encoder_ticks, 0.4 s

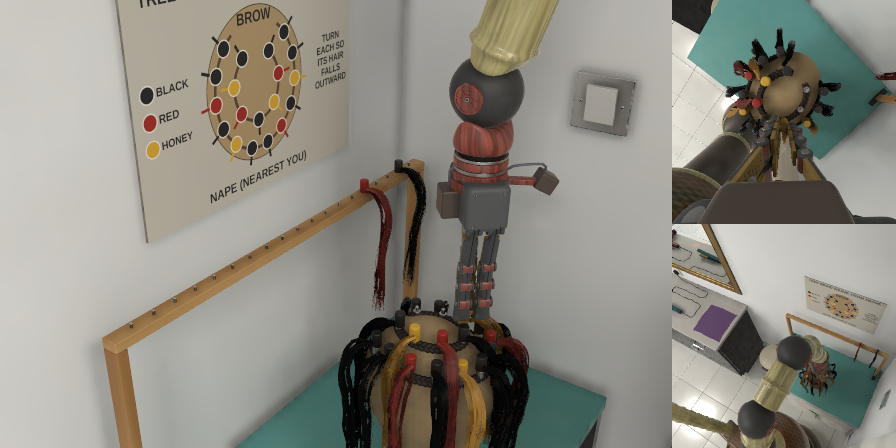R joints -5 19 47 96 -1 18 -46, 493 44 1013, 0 0 -100, 78 -62 0, 12. Torso joints 477. Base. Camera 15 746 1543, 64 -62 -45, -70 -72 0
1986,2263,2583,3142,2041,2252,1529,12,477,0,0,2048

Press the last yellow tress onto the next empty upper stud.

1986,2267,2584,3139,2041,2250,1529,0,477,0,0,2048
